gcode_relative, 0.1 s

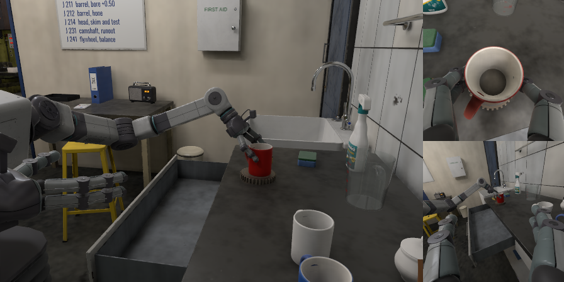R 447 -68 1107, 31 95 -7, 94 -32 -12, 126, tips 0 -75 146, 12 74 147, -12 74 147. L 698 536 947, 66 -18 -73, -26 -96 0, 70, tips 0 44 145, 12 -43 147, -12 -43 146. Camera 728 -474 1293, -18 94 -29, 98 19 1

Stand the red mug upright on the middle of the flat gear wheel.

T2 G91 G1 X0.0 Y0.0 Z0.0 A0.0 B0.0 C0.0 S56.4
T2 M100 (thumb) 0.0 14.6 2.5
T2 M100 (index) 0.0 -12.0 1.5
T2 M100 (middle) 0.0 -12.0 1.5
